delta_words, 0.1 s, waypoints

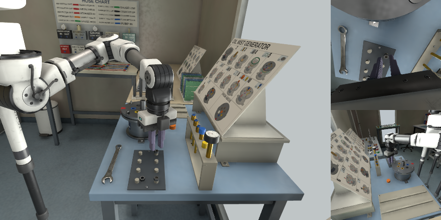R -11 344 503, 0 100 0, 85 0 53, 20. Camera 1237, 2 40 92, 100 -5 0

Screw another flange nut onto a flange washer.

R down 15 away 1 tipaway 0
